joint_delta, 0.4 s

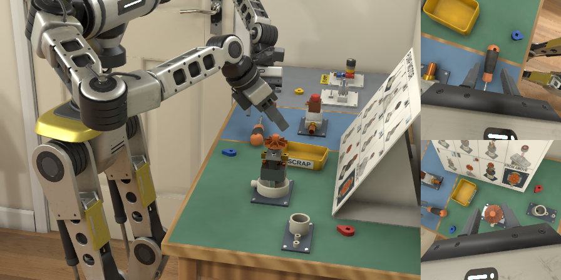R joints 70 37 -73 110 -120 66 28, 494 -39 181, 43 41 -80, 69 -72 0, 46. L joints 85 80 -114 123 -89 40 -36, 346 236 70, 16 -47 -87, -95 -32 0, 46. Torso joints 471. Base. Camera 944 -1324 753, -39 82 -42, 90 43 1

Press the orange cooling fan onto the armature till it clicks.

R509561524620516545552529 B500500500
